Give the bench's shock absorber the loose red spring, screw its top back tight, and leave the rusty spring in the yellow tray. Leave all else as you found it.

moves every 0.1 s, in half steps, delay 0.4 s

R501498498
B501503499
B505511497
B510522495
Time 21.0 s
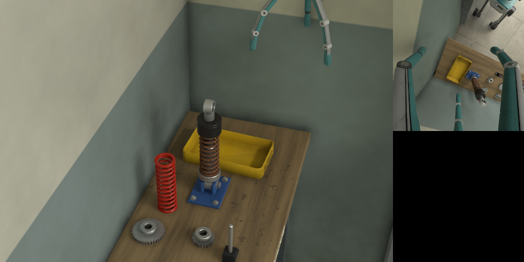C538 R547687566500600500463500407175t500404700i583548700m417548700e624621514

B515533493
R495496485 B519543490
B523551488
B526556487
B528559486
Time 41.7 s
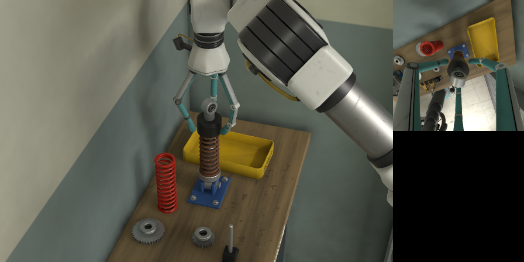C538 R499716529500600500593500536060t500464700i532518699m469519699e524616443

R501496498500642500500e497506509
R501498498500644500500e497506509
R501498498500644500500e498506507
R501498498500644500500e494510508
R501496498500644500500e495510504
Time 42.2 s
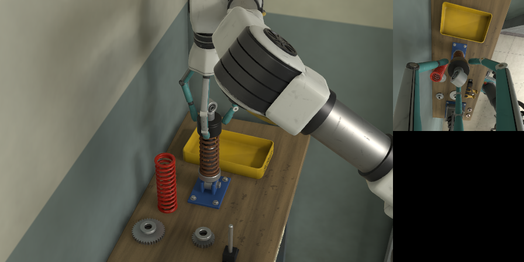C538 R499716529500600500572500430060t500464700i532518699m469519699e517624439

R501496498500644500500e499504509
R501496498500644500500e496508507
R499496498500642500500e501502510
R501498496500642500500e499504509
R501498496500644500500e499504509
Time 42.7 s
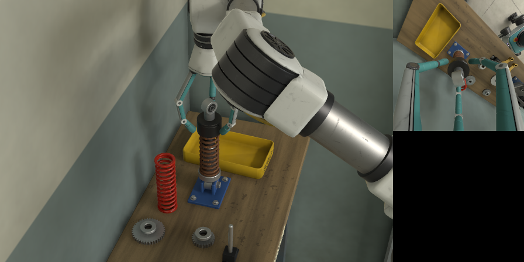C538 R499716529500600500476500403060t500464700i532518699m469519699e517625439

R501496498500644500500e500502508
R501496498500644500500e497508509
R501498498500644500500e501502510
R501498498500644500500e492514507
R501496496500644500500
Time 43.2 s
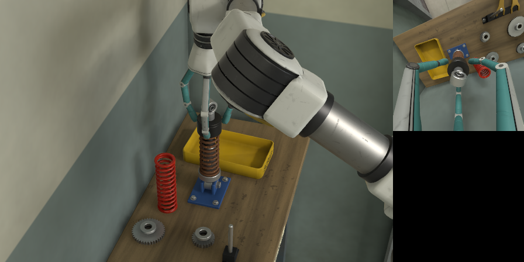C538 R499716529500600500404500471060t500464700i532518699m469519699e517625439

R501496496500644500500e474540497
R499498496500636500500
R501498498500622500500
R501498498500592500500t500505500i496498500m504497500e484528503
R501498498500554500500
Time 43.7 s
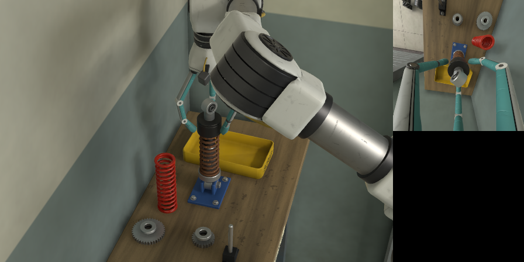C538 R499716529500600500426500568060t500464700i532518699m469519699e515626439

Rt500505500i496498500m504497500
Rt500506500i496498500m504498500
R501498498502482499500t500501500i496498500m499500500
R501498498502450499500t500506498i493496498m508496498
R501498498500414500500t500517495i480488494m521488494e514480512
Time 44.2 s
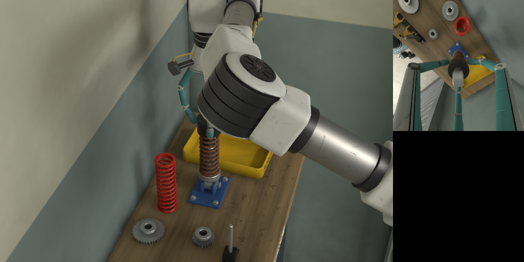C538 R499716529500600500496500600053t500468700i529517699m471517699e511633437

R501496498500386500500t500527491i469481488m534482487e523466520
R501496498500368500500t500528491i467480487m536481486e543440531
R501494498500360500500i467480487e549436529
R499494498501358502500m535481487
R499494498500356500500e546450534
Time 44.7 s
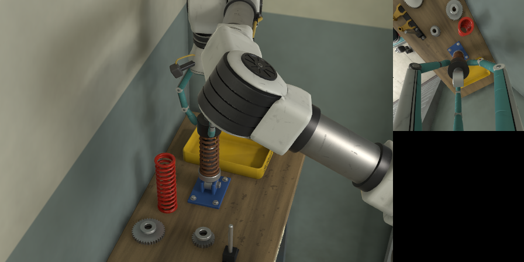C538 R499716529500600500477500597048t500470699i526516699m472515699e512632437

R499494498500356500500
R499494498500356500500
R499494498500356500500
R499494498500356500500
R499494496500356500500
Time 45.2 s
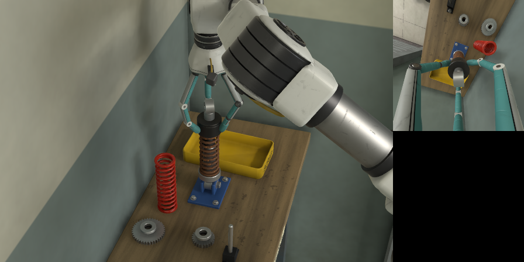C538 R499716529500600500410500544046t500471698i526515699m473515699e521620441

R499494496500356500500e531480532
R499494496500356500500e514494519
R499494496500358500500e503502511
R499494496500358500500t500526492m535482487e498506507
R501494496500356500500e498504507
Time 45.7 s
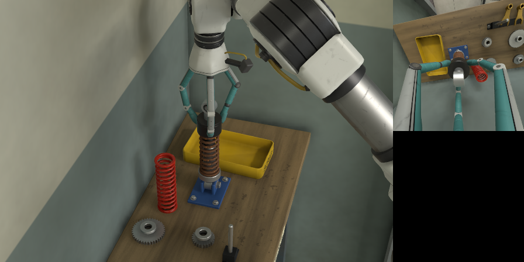C538 R499716529500600500422500437046t500471698i526515699m473515699e530611447

R500494494500356500500e496504507
R500494494500356500500e501502510
R501494496500356500500e499504509
R501494496500356500500e501504510
R503494495500356500500e499504509
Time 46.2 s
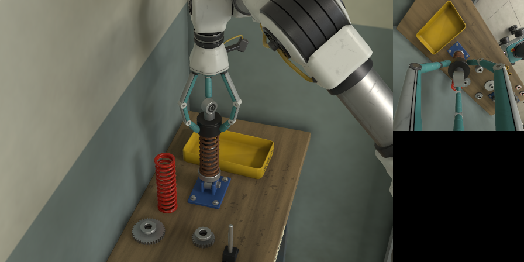C538 R499716529500600500514500401046t500472698i526515699m474515699e533610449

R503494495501356502500e500504508
R503494495501356502500e499504509
R503494495500356500500e496506507
R503494497500356500500e499504511
R501494498500356500500e497506511
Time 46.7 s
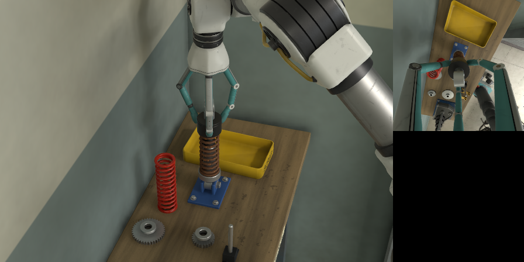C538 R499716529500600500588500453046t500472698i526515699m474515699e533609449

R501494498500364500500t500513497i482490495m518490495e502504512
R501494498500378500500t500501500i500500501m501500500
R501494498500408500500t500499500i501500500m500501500
R501496498501444502500t500499500i502500500m499501500
R501496498t500499500
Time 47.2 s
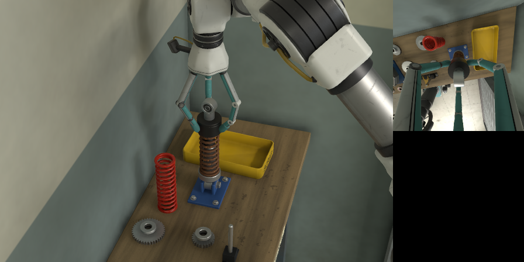C538 R499716529500600500580500560046t500471698i526515699m474515699e533609449

R501498498t500498500i502501500m499501500
Rt500497500i503502500m498502500
hold
R501498498500506500500t500498500
R501498496500532500500t500498500m499500500
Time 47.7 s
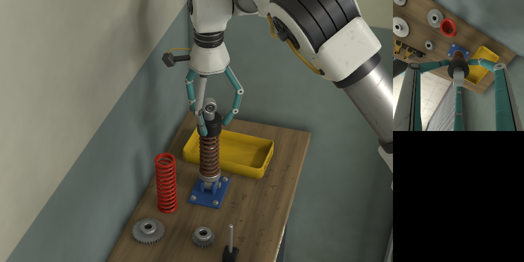C538 R499715529500600500531500595052t500468699i528516699m471516699e536607451

R501498496500566500500i501501500m499500500
R501498496500602500500
R501496496500624500500
R501496498500636500500
R501496498500640500500
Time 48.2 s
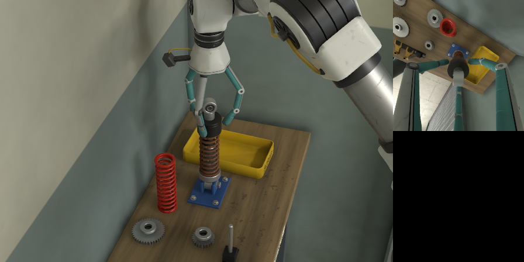C538 R499715529500600500534500594058t500465699i531518699m469518699e536607451

R501496498500642500500
R501496498500644500500
R501498498500644500500
R501498498500644500500
R501498496502642499500e476530497
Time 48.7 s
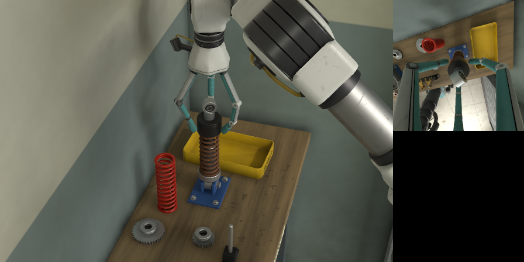C538 R499715529500600500593500536060t500464699i531519699m469518699e526615444

R501496496502642499500e485520498
R501496496500644500500e496506507
R501496498500644500500e499504511
R499498498500644500500e497506511
R501498498500644500500e501502510
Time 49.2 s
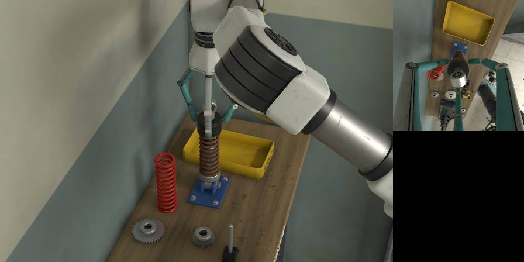C538 R499716529500600500584500446060t500464699i531519699m469518699e517624439

R501496498500644500500e496508507
R501496498500644500500e498506507
R501496498500642500500e499504511
R501498496500642500500e497506511
R501496498500644500500e500502508
